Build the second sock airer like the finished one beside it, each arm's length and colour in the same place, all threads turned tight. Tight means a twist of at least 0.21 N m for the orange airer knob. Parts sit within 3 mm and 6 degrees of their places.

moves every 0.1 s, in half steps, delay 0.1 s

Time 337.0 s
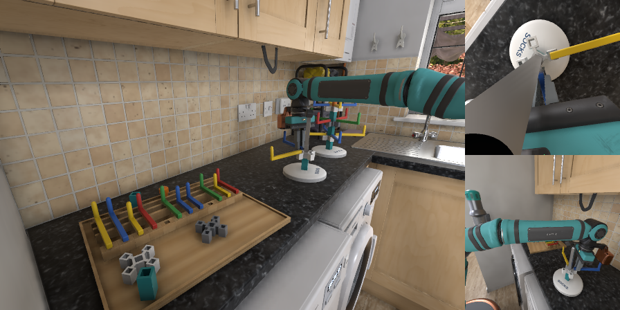C518 R565565470504599490406500466011

R501498498500500500511
hold
hold
hold
R503496499
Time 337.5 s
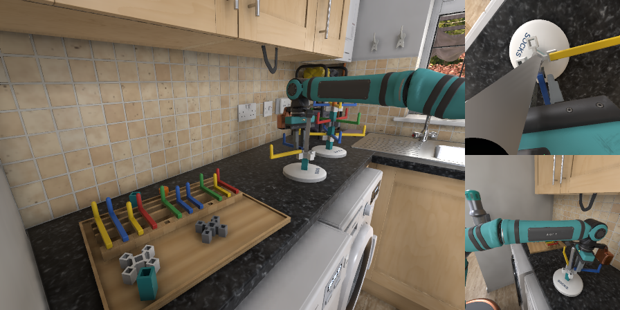C518 R565565470504599490406500465022

R503486499
R500472500
R497454501504498501500
R490440505509494503500
R469440510524486509500
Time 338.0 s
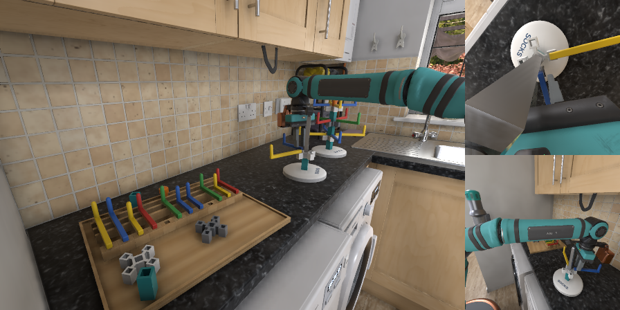C518 R565562470504599490406500465022

R446448514539476517500
R416462505547470523500
R394474489548466525500
R377480460540470524500
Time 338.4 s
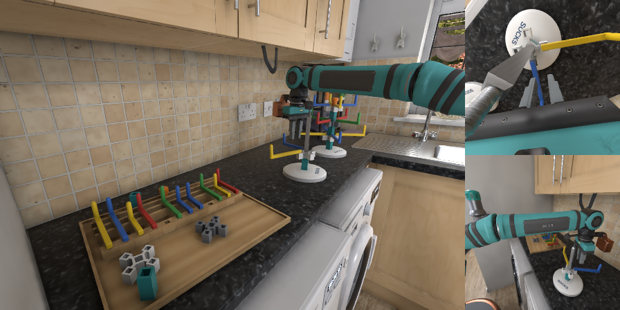C518 R558554472497600506410500456022

R365484434529474518500
R362484408516482512500
R361488394508486505500
R366492384502490501500
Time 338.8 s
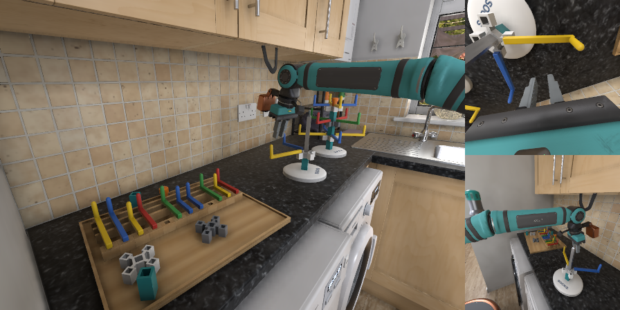C518 R538552464486596522417500444022

R370496379496492499500
R375502377494494498500
R376506375491496496500
R380510374491498496500
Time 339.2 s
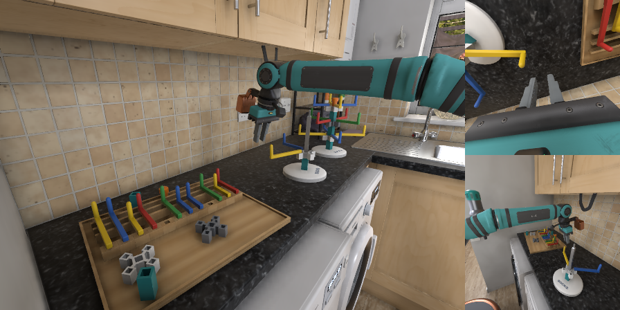C518 R517551446485597521420501440022

R382512372489498494500
R383512370488498493500
R385512368488498493500
R385514368487498490500
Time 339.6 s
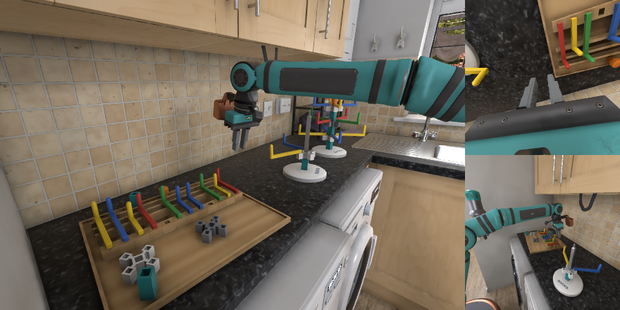C518 R498553427488598516421500439022

R387516369487498490500
R387518368487498490500
R388520368486498492500
R388520368486498492500
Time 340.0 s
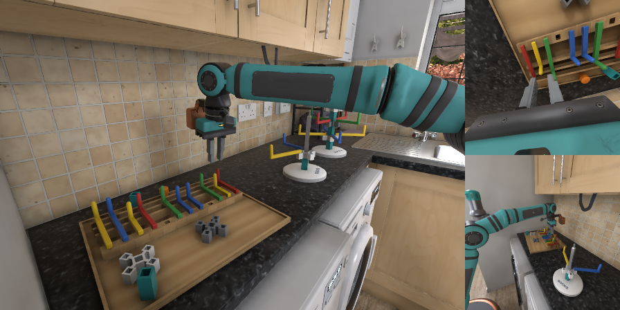C518 R480556407493599510422501438022

R388522368486498492500
R387524369486498492500
R388526368485498490500
R388526371486496489500
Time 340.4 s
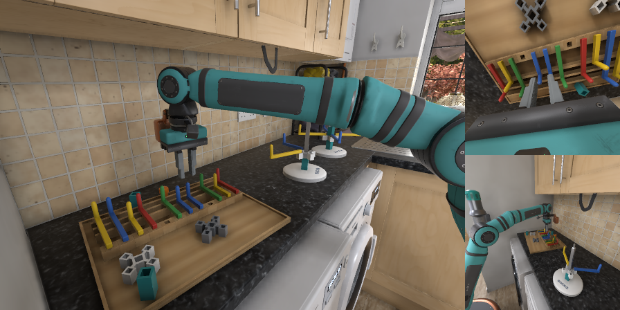C518 R462560387498600503422500437022

R390528372488496490500
R396532381488496490500
R408538392488498493500
R427548415490498494500
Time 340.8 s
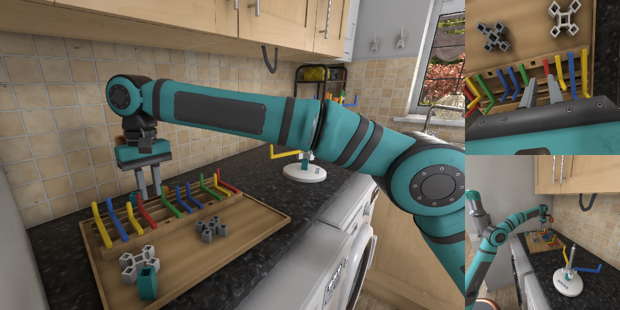C518 R445564367504600497424501436022

R448556438
R470562461
R486564480
R497556492
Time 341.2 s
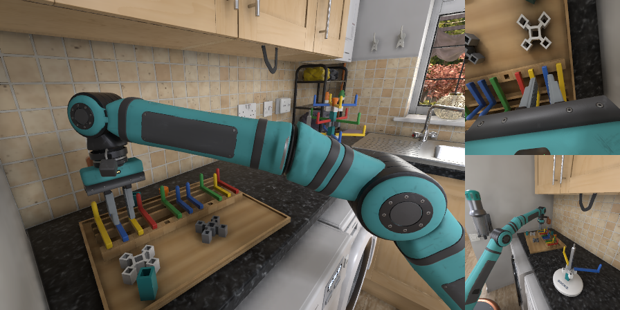C518 R434573356507600493424500435022

R501540496
R504522498500500500500
hold
hold
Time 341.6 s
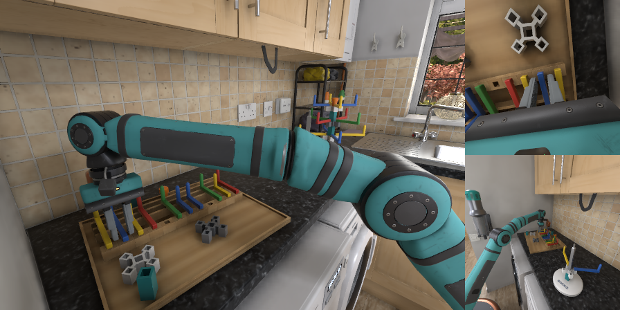C518 R434581355507599492424500435022

R503498500
hold
hold
hold
hold
R503496500
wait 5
R504496498500500500493
R506496500
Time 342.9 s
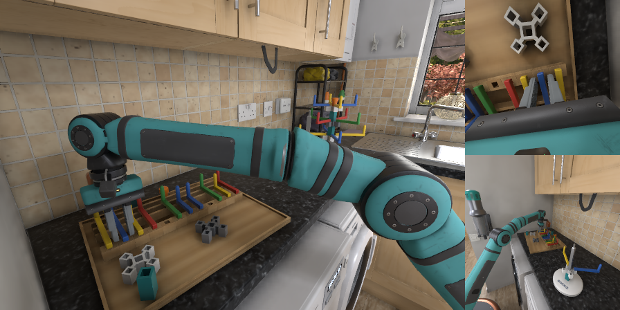C518 R434581355507599492424500435022

hold
hold
R503496500500500500485
hold
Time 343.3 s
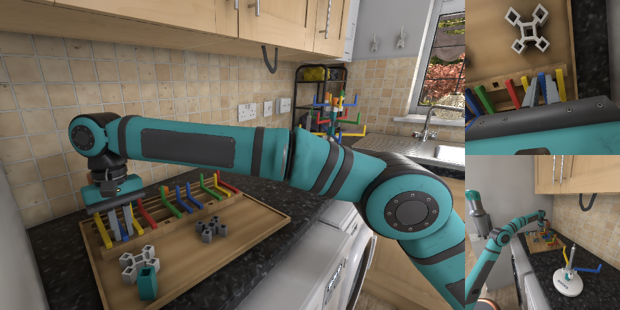C518 R434581355507599492424500435015

hold
hold
R503490500
R503478500
R503456500
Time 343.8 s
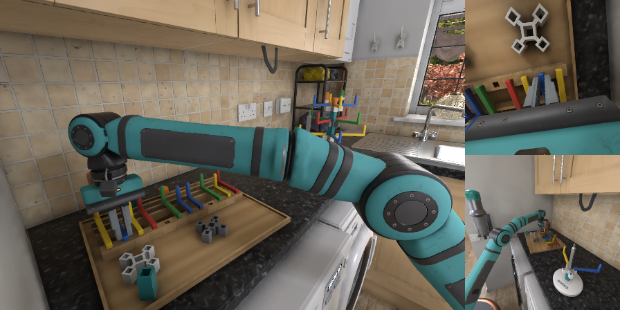C518 R434581355507599492424500435011

R504432501500498500500
R515414505502488501500
R534404513503472505500
R563402526506452508500
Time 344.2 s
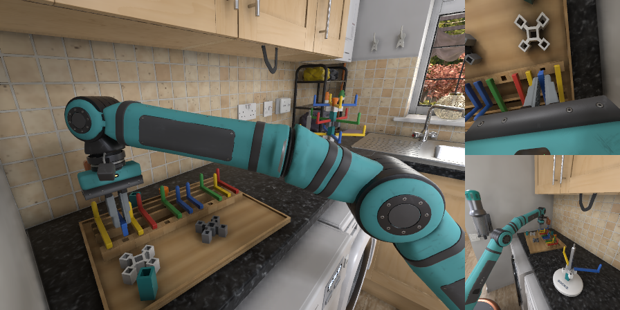C518 R435572355507599493426500433011

R593406541507432510500
R618422560507420510500
R634442573505418506500
R644460584502420503500
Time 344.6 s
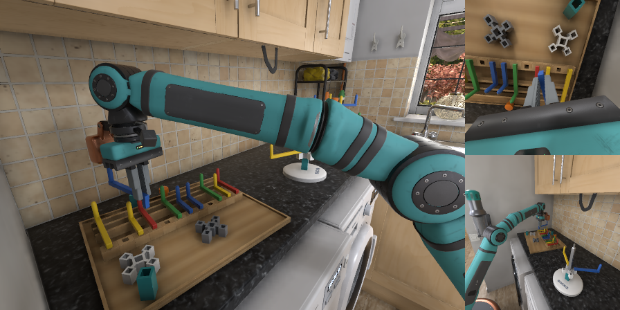C518 R448558362504600498454500411011

R648474589500424500500
R650482591500426500500
R651484592500426498500
R652484591502426500500
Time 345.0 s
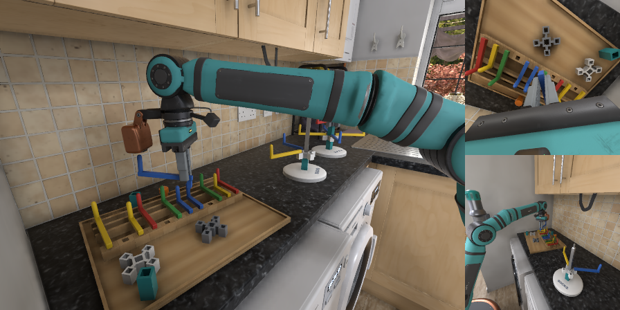C518 R470554376504600499493499400011

R652482589502424498500
R651482591502424500500
R650480591500424498500
R648482592501424498500
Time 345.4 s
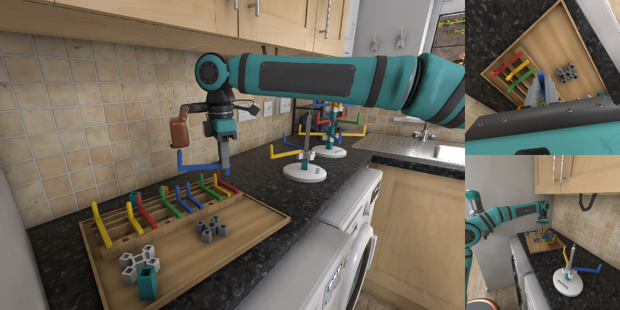C518 R493552390504600501533500406011

R648482593501424498500
R648484593503424499500
R650484592503424499500
R653486589501426498500
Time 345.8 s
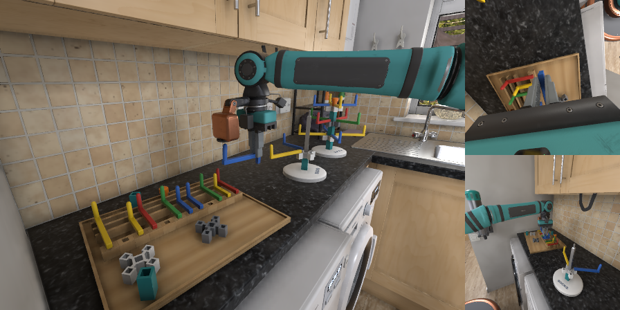C518 R516550405503600503568500427011

R654486587501426499500
R654488588502428499500
R651488591502426499500
R644490597504424498500
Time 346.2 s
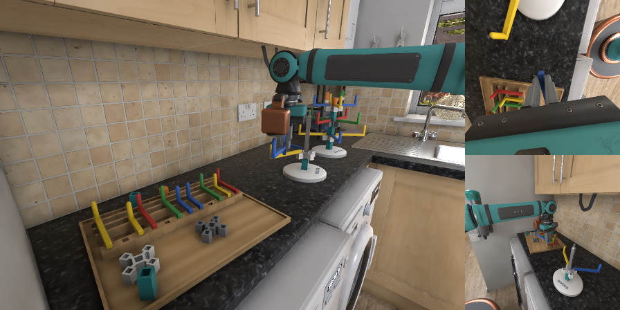C518 R539548418502600504591500459011

R636492606506420498500
R623494613506420498500
R608498616508424499500
R592506608508432500500
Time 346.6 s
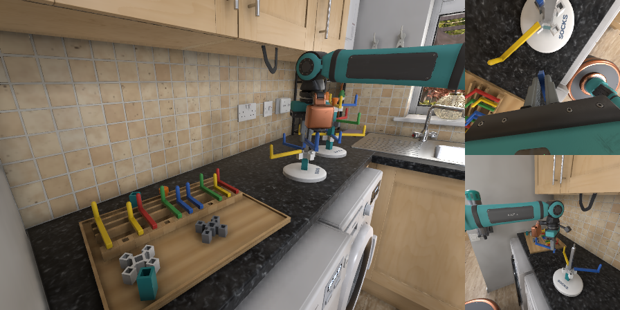C518 R560548435499600507600501500011

R573516594506442500500
R552530570506456499500
R532544546504472499500
R516550524
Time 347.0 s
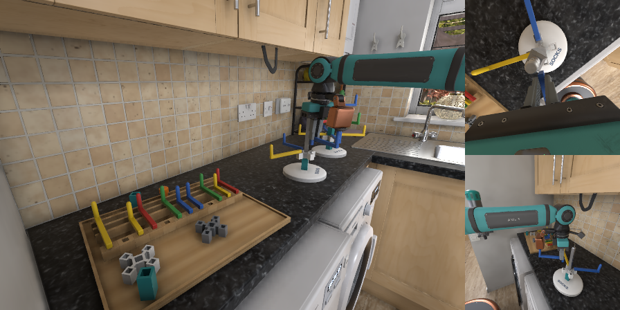C518 R571551449497600509595500531011

R508542509500494500500
R503530503
hold
hold
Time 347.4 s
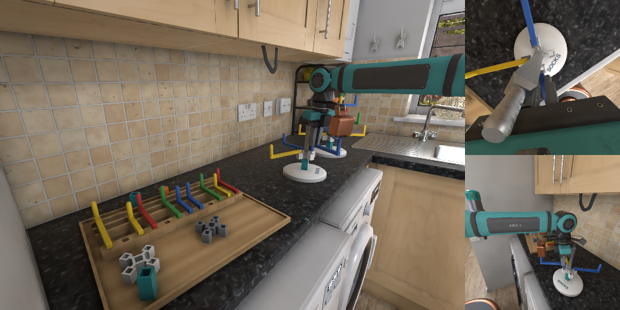C518 R572557451496600509594500535011

R501500498
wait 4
R501498498
hold
hold
R501498498
hold
hold
R501502498
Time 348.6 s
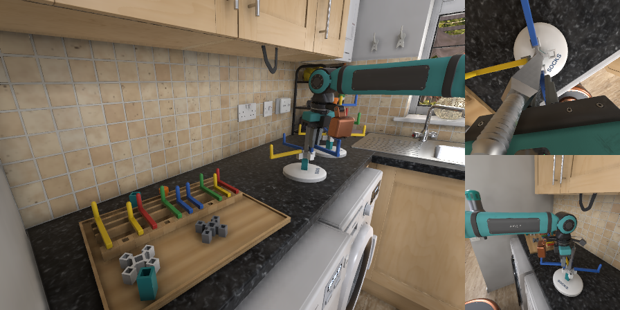C518 R572558451496600509594500535011

R501506498503498499500
R500516500
R501522498
R501526498500500500500
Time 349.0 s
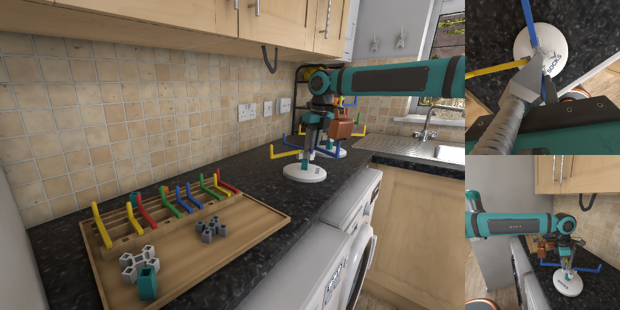C518 R572560451497599510594499535011

R501526498
R501524498
R501518498
R501510498
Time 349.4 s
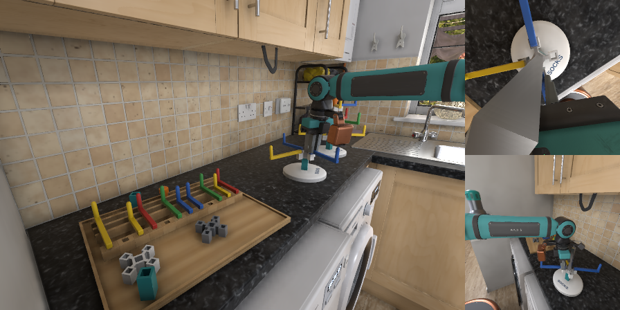C518 R572564451497599510594499535011

hold
hold
hold
R501498498500500500511
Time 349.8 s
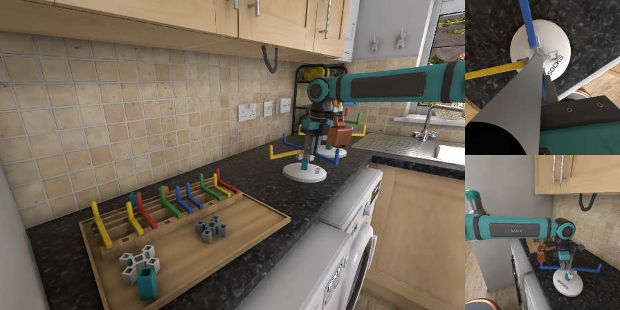C518 R572565451497599510594499535011

hold
hold
hold
R503490499
R503478499
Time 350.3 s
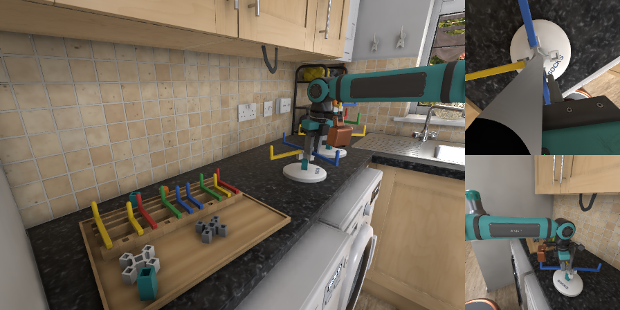C518 R572565451497599510594499535022

R500462496502502501500
R493444489502508501500
R476434474504520501500
R452432451508540503500
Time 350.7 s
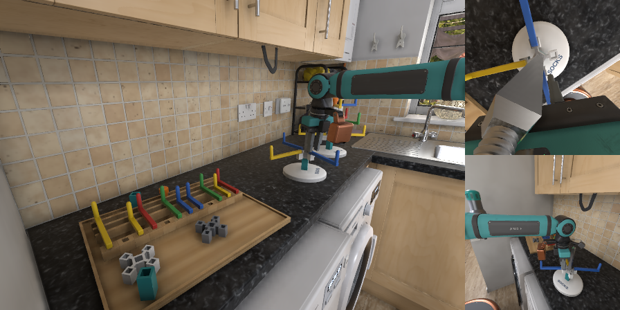C518 R571561451497599510594499534022

R425440427511560504500
R405454409514576502500
R387468397512582500500
R376484396508584501500
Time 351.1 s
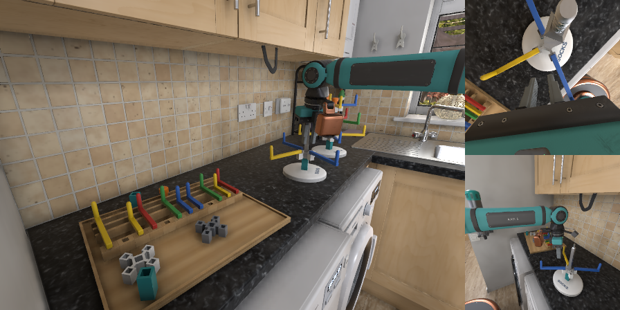C518 R562552442499599516600499508022

R367498396504582502500
R360508399500580502500
R356516400497576503500
R354520399495576504500
